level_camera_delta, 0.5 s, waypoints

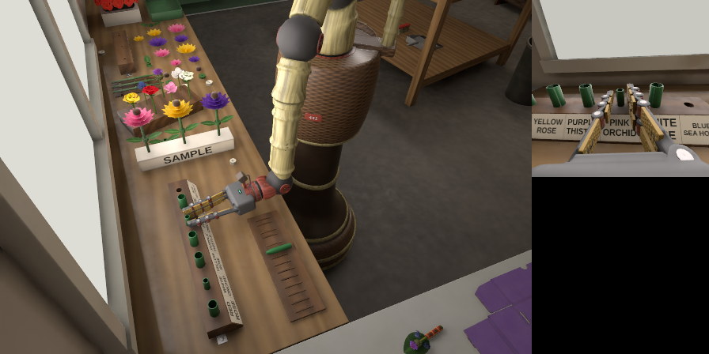R -208 853 638, -90 9 -42, -42 0 91, 27. Base. Camera 1772, 0 73 68, 100 0 0

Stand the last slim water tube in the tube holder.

R529479512502517493497
